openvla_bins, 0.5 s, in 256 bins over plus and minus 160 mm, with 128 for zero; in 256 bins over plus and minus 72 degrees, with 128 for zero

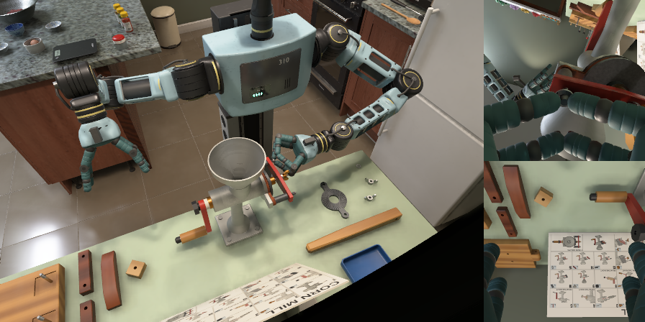R -293 31 707, 23 91 35, 92 -32 21, 112, tips 19 -66 131, 19 66 131, -19 66 131, -19 -66 131. L 85 -5 853, -93 31 -20, 37 86 -36, 5, tips 19 10 109, 19 -11 110, -19 -7 108, -19 6 108. Base. Camera 832, -5 -65 -76

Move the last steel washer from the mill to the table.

128 128 128 128 128 128 255 128 128 128 128 128 128 128 128 128 128 128 128 177 120 152 113 159 108 0 128 128 128 128 128 128 128 128 128 128 128 128 128 128 128
